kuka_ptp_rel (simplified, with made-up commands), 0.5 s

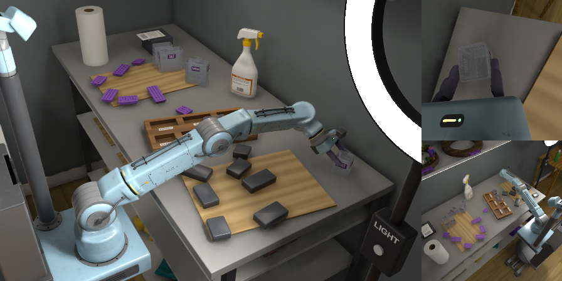R joints 7 63 2 34 -71 71 -125, 827 -217 57, 34 -70 -63, -90 -44 0, 57. Torso joints 476. Base. Camera -130 -930 936, 43 68 -59, 86 -51 3

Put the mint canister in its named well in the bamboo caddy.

PTP_REL {A1 -0.05, A2 0.55, A3 0.00, A4 -1.17, A5 0.07, A6 0.53, A7 -0.71}
GRIP(43.2)
